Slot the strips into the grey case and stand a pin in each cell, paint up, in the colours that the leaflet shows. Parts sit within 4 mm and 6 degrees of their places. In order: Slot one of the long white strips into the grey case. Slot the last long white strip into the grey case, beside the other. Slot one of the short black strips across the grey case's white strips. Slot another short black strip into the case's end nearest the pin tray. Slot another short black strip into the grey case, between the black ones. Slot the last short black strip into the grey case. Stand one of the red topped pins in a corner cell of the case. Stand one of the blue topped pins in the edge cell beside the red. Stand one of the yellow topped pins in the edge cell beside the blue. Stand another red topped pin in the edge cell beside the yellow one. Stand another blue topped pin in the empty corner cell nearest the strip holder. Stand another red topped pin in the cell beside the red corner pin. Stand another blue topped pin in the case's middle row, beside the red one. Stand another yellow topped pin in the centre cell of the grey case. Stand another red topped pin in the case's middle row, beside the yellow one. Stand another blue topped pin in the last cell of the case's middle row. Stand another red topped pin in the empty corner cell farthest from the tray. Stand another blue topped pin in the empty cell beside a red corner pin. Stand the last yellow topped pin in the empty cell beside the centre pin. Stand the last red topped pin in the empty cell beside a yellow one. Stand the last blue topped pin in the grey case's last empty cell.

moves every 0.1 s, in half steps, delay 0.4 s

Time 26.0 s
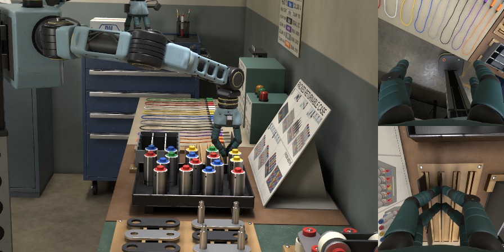C515 R531635687500600500400500498000t519494631i519508631m481507631r481494631e473556642 L455569807500600500544500410112t519566631i519434631m481434631r481566631e384526835

R427454508500432500500
R416480511499420502500
R412490509499416502500e473496463
R411496511499414502500e476498468
R409496511499414502500e474500467
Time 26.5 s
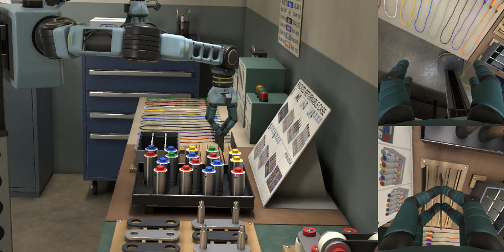C515 R523619688501600500404501473000t519494631i519508631m481507631r481493631e469552635 L455569807500600500544500410112t519566631i519434631m481434631r481566631e384526835

R409496511499414502500e477502472
R409496511498414499500
R409500511497412497500
R412502509497414497500
R424508509499426498500
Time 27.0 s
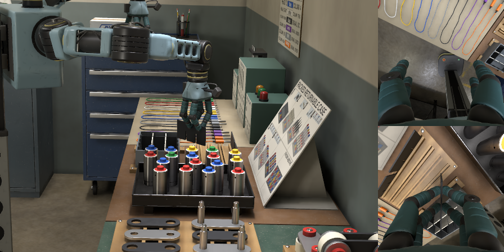C515 R505618690501600500440501420000t519494631i519508631m481507631r481493631e463551627 L455569807500600500544500410112t519566631i519434631m481434631r481566631e384526835

R440512507499444498500
R462512503501466498500
hold
hold
hold
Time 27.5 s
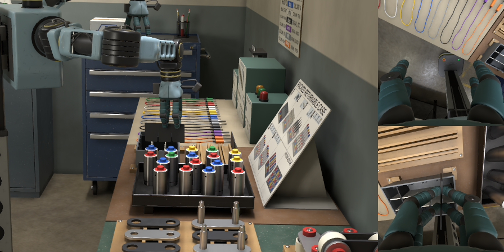C515 R488619693505600499494500400000t519494631i519508631m481507631r481493631e458553622 L454569807500600500544500410112t519566631i519434631m481434631r481566631e384526835

R498498501
R498500501
R498508501500496500500
R496516499500494500500
R494516498
R492512500i500481489r500517491
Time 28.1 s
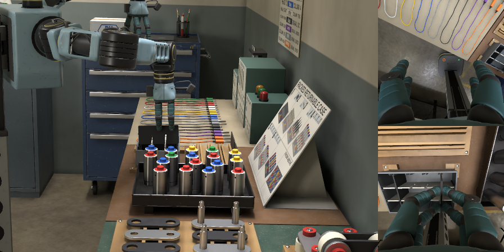C515 R485620693505600500501500400000t519494631i519508631m481507631r481493631e458554621 L455569807500600500544500410112t519566631i519434631m481434631r481566631e384526835

R496516501499500502500
R500528500500500506500
R504554501500500508500
R503574503500500508500
R499570502
